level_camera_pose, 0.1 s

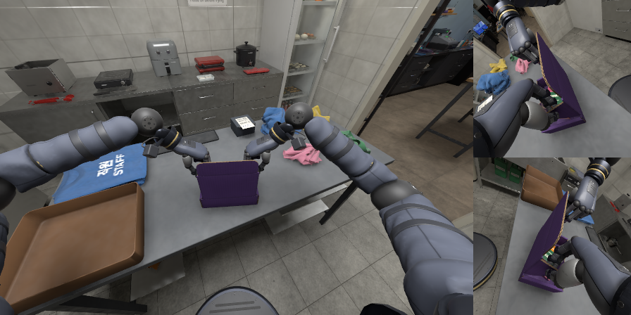R 66 413 356, 1 99 -12, -100 1 6, 0, tips 14 39 124, 22 52 123, 6 53 125, -10 43 56, -22 42 51. L -124 414 343, 1 99 -11, -98 -2 -21, 0, tips 14 -39 124, 23 -51 124, 7 -52 124, -10 -43 56, -22 -42 51. Base. Camera 1417, 0 70 72, 100 0 0
R516603339501599488400501506000t500500500i500500500m500500500r500500500l500500500 L469603336501599489402498479000t500500500i500500500m500500500r500500500l500500500 B500500500

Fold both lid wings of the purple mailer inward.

R514603338501599487400500491000t503520492i499497499m499491495r500499500l501500500 L471603335500599487400500495000t503479491i500503499m498510495r500500499l501501501
